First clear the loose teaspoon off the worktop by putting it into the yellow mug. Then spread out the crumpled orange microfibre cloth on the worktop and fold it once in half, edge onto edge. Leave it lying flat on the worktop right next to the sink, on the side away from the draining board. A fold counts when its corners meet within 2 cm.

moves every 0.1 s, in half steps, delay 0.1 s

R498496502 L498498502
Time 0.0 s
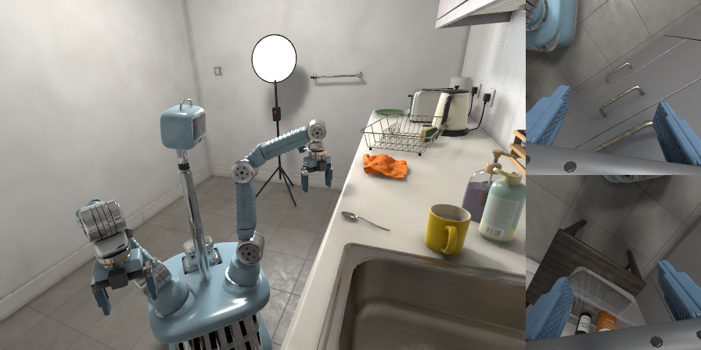C524 R411633372500600500593500536094e368609429 L544627497500600500593500536094e474605506

R498492502 L498492502
R500480502e500484500 L498480502e500484500
R500464502e500466500 L500464502e500466500
R500450502e500454500 L500450502e502454500
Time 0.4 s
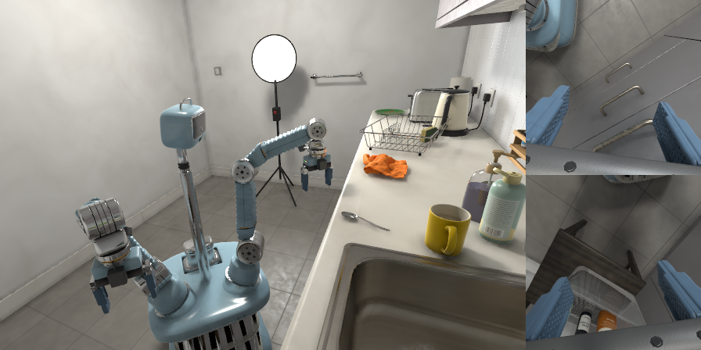C524 R411630372500600500593500536094e368606429 L544623497500600500593500536094e474602506

R498444500e504454498 L500442502e504454500
R498446500e504454498 L498444500e504454500
R498448502e502454498 L498450500e500454500
R498450502e500454500 L498452502e500454500
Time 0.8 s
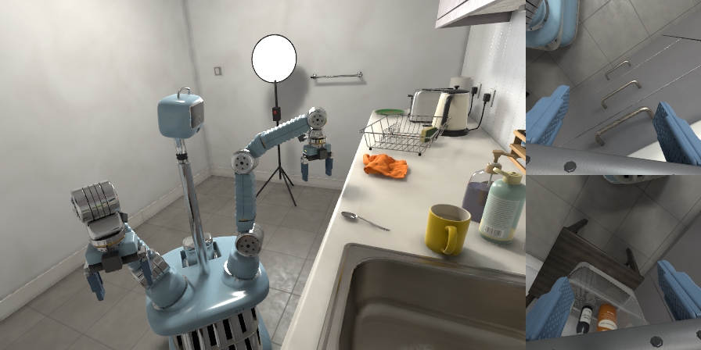C524 R411619372500600500593500537094e369597428 L544613497500600500593500536094e475592506

R498452502e500454500 L500452502e500454500
R500454502e498454500 L500454502e498454500
R500464502e494454504 L498464502e494454500
R498478500e494468504 L498478502e492468500
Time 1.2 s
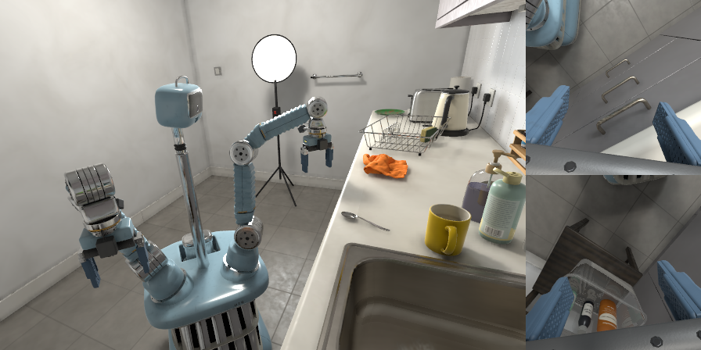C524 R411611372500600500593500536094e368588429 L544604497500600500593500536094e474583506

hold
hold
R500496502
hold
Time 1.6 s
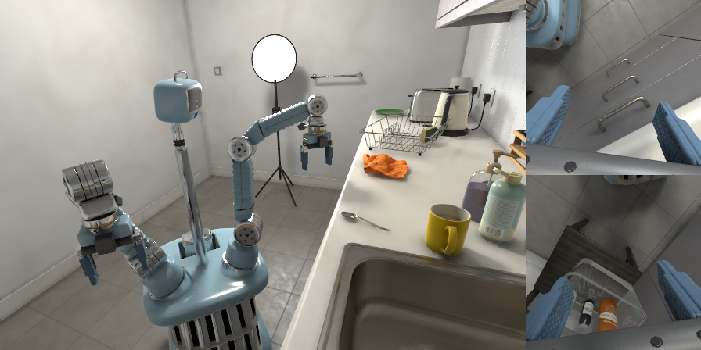C524 R411610372500600500593500536094e368586429 L544603497500600500593500536094e474581506

hold
L502494488498498498460
L507494470496496498460
L518494443496492496460
L525492421494488494466
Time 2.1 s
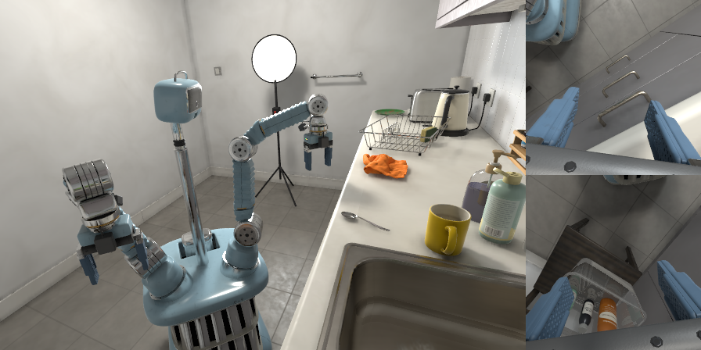C524 R411610372500600500593500536094e368586429 L546603491501600499592499539060e476581505

L532490403492484492500
L532490395490482492500
L534490391488482492500
L534490389488484492500
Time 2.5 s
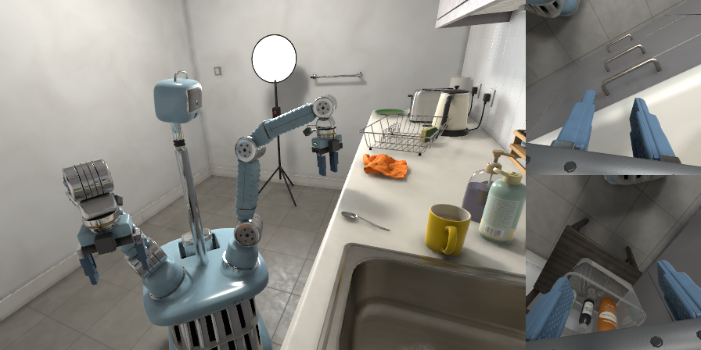C524 R411610372500600500593500536094e368586429 L552602471507600494587497549040e484582502

L534492391488484492500
L536494391488484492500
L536496391488482492500
L534500391488482492500
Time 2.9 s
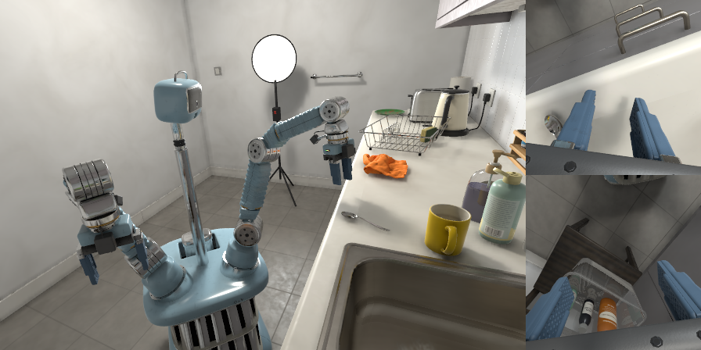C524 R411610372500600500593500536094e368586429 L560601449513598488580496559040e498585498

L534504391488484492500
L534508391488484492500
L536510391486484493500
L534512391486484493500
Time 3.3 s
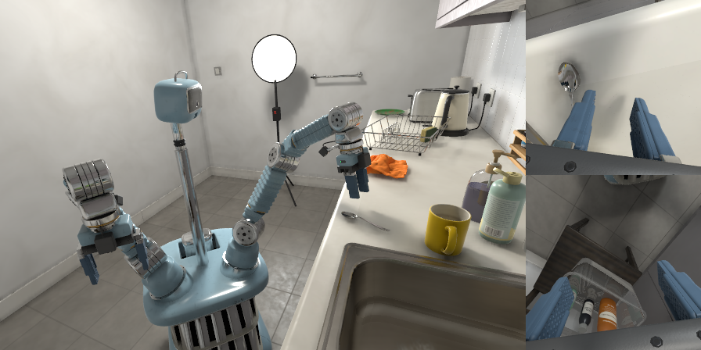C524 R412610372500600500593500536094e368586429 L566603430519597484574497567040e512590493

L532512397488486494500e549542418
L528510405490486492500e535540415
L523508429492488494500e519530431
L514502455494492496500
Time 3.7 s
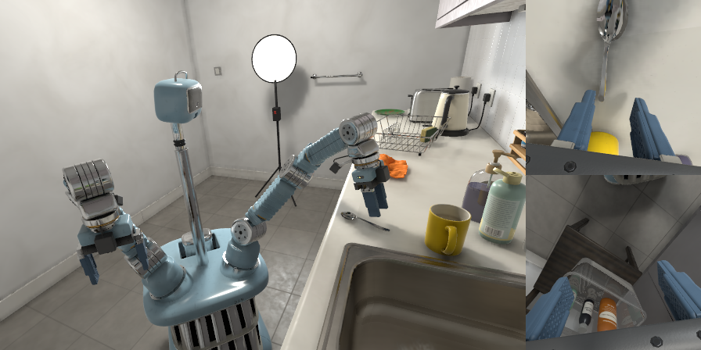C524 R412610372500600500593500536094e368586429 L572606409525595479566499575040e523600473

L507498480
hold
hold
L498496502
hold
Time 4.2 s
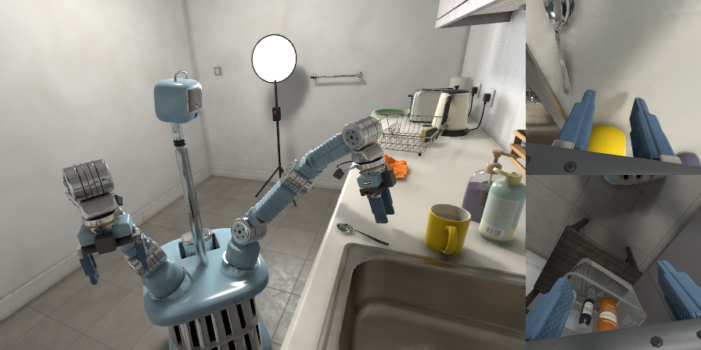C524 R411610372500600500593500536094e368586429 L573606406526594478565500576040e523601470

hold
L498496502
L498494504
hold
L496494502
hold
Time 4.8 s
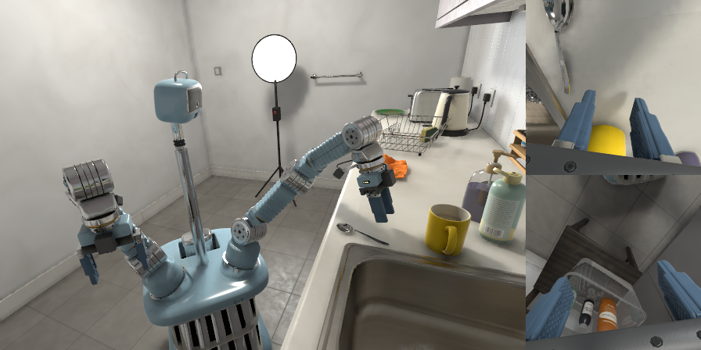C524 R412610372500600500593500536094e368586429 L573606406526594478565500576040e522601470

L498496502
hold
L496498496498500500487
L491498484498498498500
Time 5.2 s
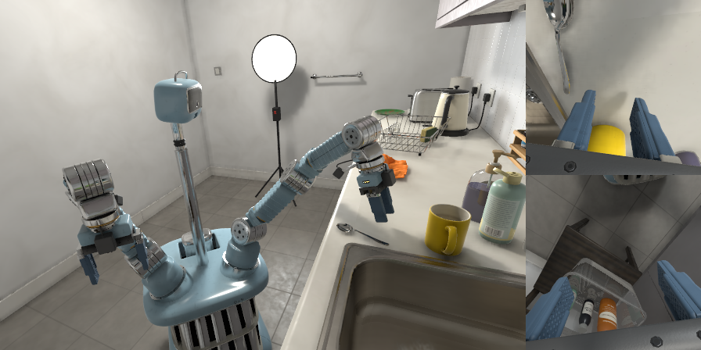C524 R412610372500600500593500536094e368586429 L573606406526594478565500576040e522601470

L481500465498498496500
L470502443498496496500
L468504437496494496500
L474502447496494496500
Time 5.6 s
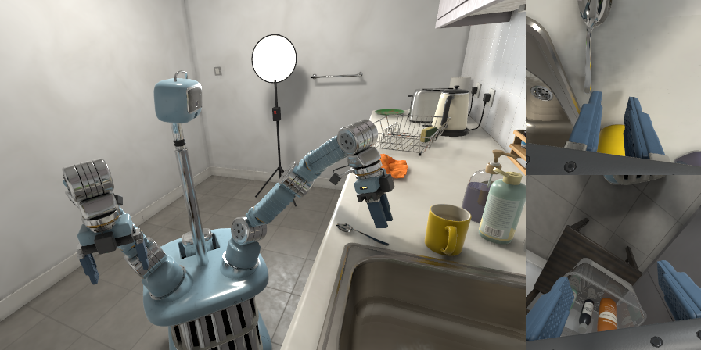C524 R411610372500600500593500536094e368586429 L568607396529593477563500578027e520602464

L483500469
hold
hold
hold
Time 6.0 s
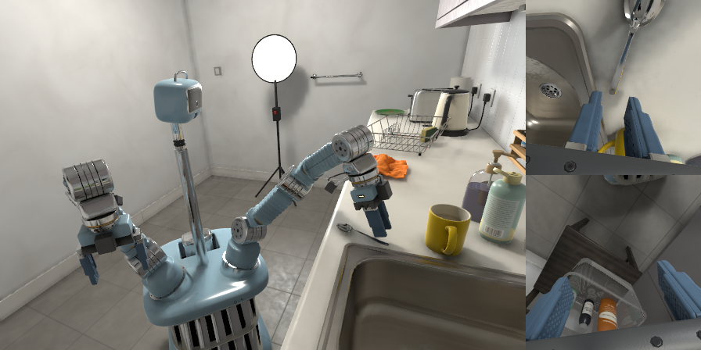C524 R411610372500600500593500536094e368586429 L567607392530592477561500579027e519602461

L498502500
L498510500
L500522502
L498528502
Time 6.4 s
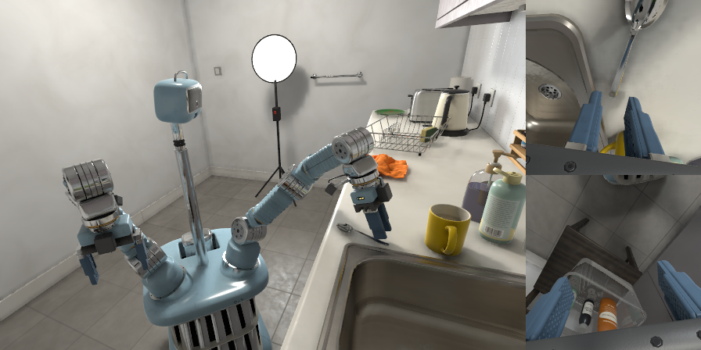C524 R411610372500600500593500536094e368586429 L567610391530592477561500579027e521601464

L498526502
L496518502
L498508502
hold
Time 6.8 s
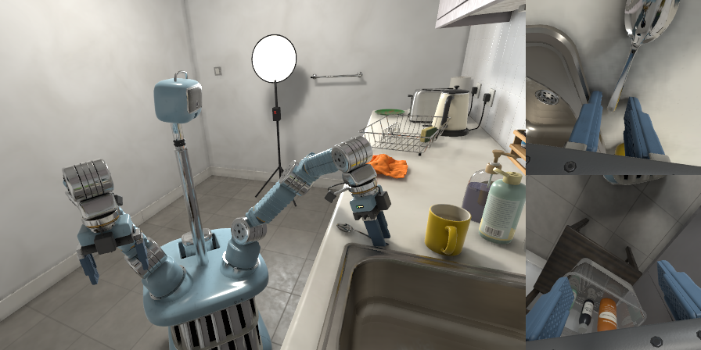C524 R411610372500600500593500536094e368586429 L566614392531592476561500579027e522600469

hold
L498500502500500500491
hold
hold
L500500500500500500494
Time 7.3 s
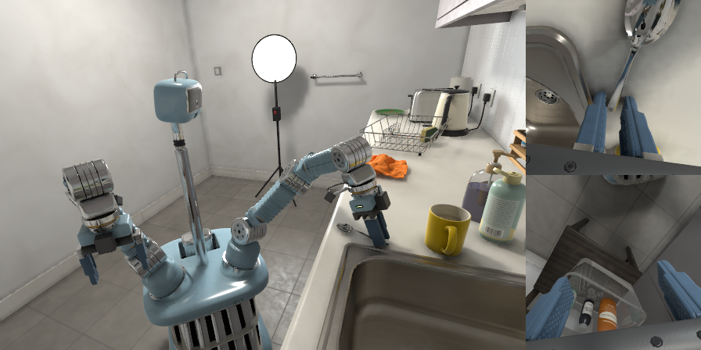C524 R411610372500600500593500536094e368586429 L566614392531592476561500579019e522600469

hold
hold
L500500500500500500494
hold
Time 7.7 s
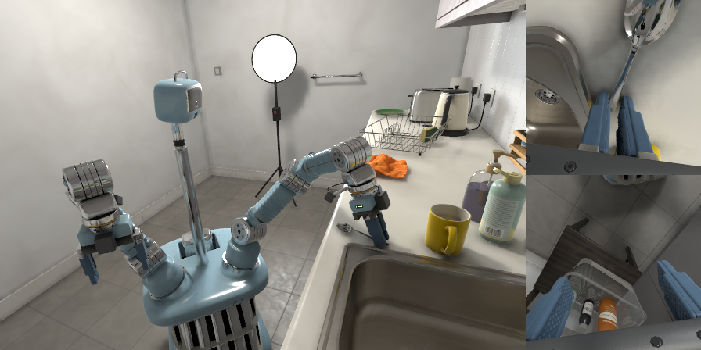C524 R411610372500600500593500536094e368586429 L566614392531592476561500579008e522600469

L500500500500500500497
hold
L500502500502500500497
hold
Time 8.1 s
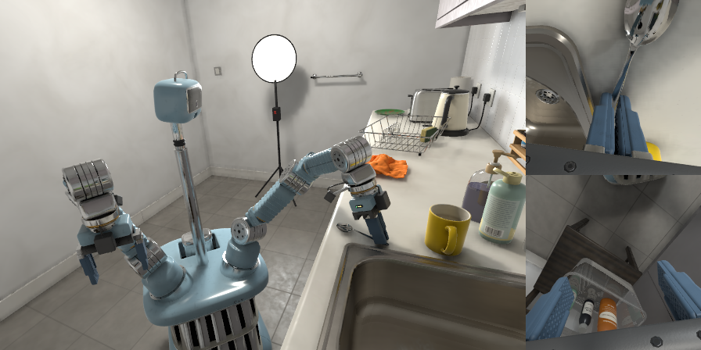C524 R411610372500600500593500536094e368586429 L566614392531592476561500579007e522600469

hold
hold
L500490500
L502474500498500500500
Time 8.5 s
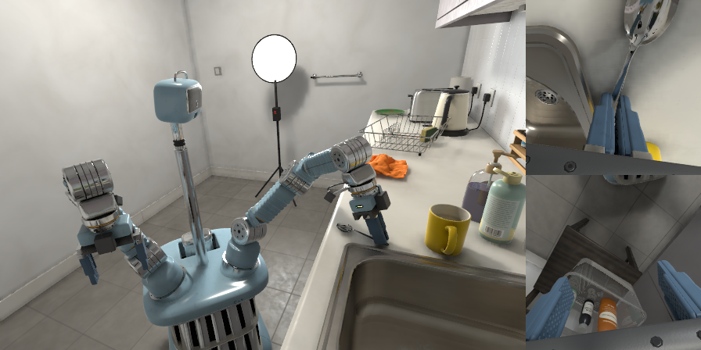C524 R411610372500600500593500536094e368586429 L566614392531592477561500579007e522601468

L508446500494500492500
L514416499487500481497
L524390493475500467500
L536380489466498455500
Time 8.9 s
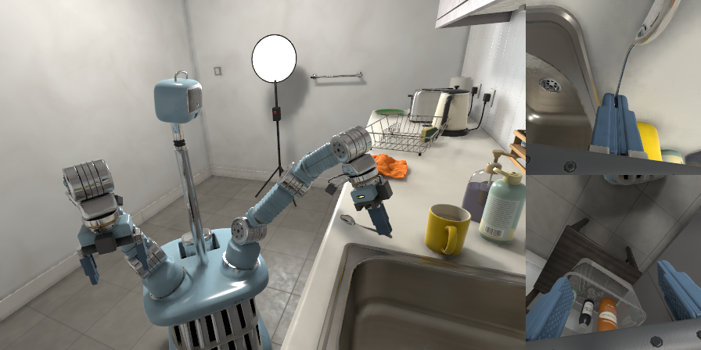C524 R411610372500600500593500536094e368586429 L568602391537588471561500579001e517600464

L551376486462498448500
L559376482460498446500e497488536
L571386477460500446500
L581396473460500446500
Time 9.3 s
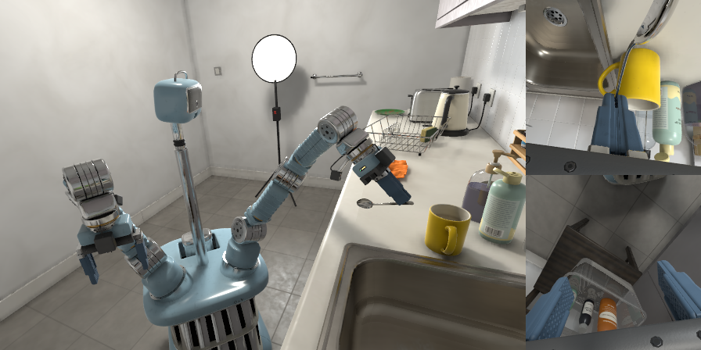C524 R411610372500600500593500536094e368586429 L579579388563561453560500580001e516596469

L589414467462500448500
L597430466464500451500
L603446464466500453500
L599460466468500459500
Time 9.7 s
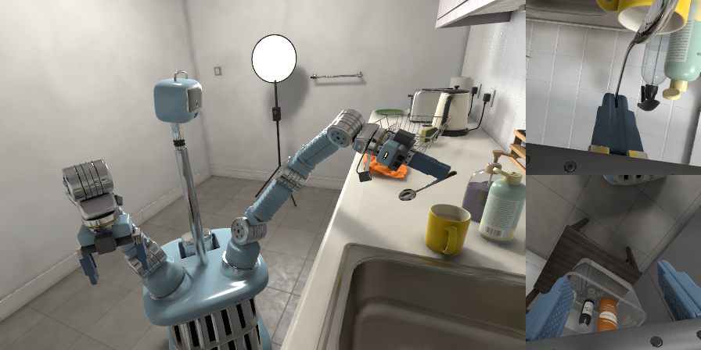C524 R411610372500600500593500536094e368586429 L595565382577528443560499580001e519598470

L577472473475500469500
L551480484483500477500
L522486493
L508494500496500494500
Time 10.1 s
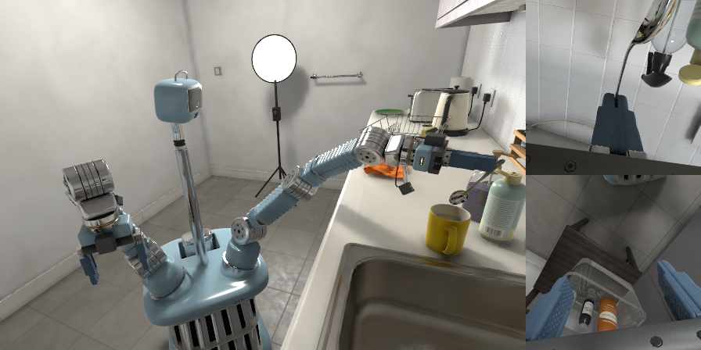C524 R412610372500600500593500536094e368586429 L611559376580500440560500580001e524605463

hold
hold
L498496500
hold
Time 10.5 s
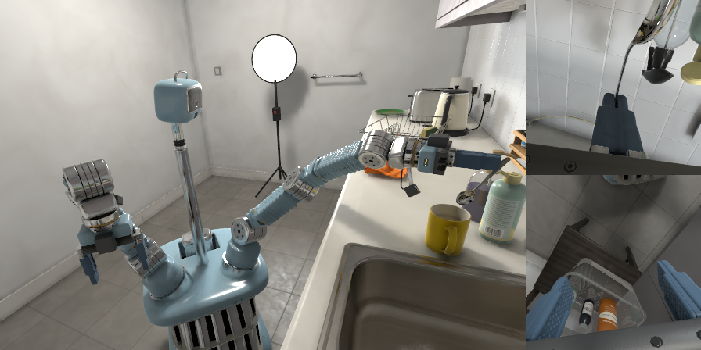C524 R411610372500600500593500536094e368586429 L612559376580498440560500580001e525605463

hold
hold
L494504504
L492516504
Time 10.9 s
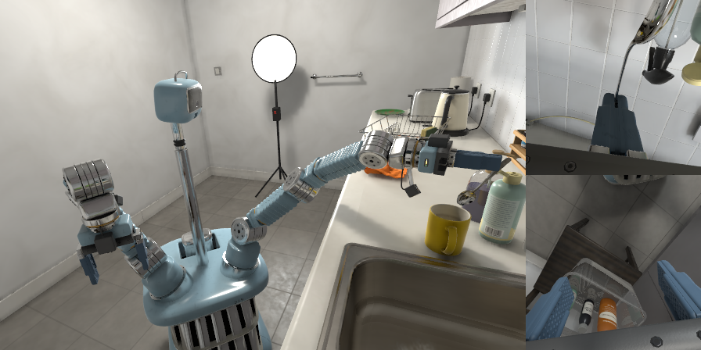C524 R412610372500600500593500536094e368586429 L612559376580498440560500580001e525605464

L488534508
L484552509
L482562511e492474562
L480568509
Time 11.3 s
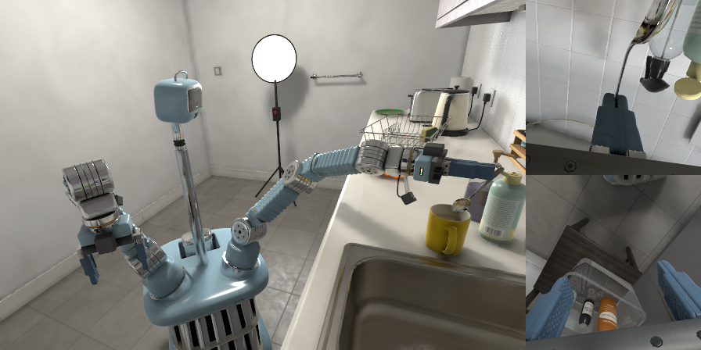C524 R412610372500600500593500536094e368586429 L610565377580498441559500580001e524601473

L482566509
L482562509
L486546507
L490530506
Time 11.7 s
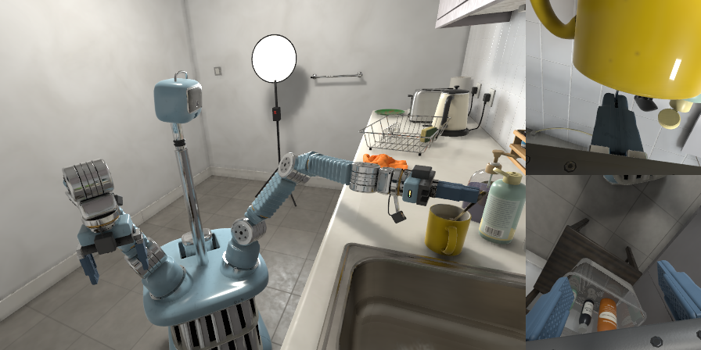C524 R411610372500600500593500536094e368586429 L607581379580498440560499580001e521596483

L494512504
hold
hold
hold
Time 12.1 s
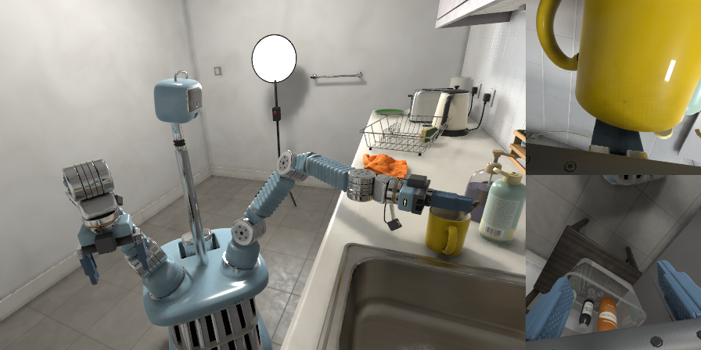C524 R412610372500600500593500536094e368586429 L606583379580498440560500580001e520596484

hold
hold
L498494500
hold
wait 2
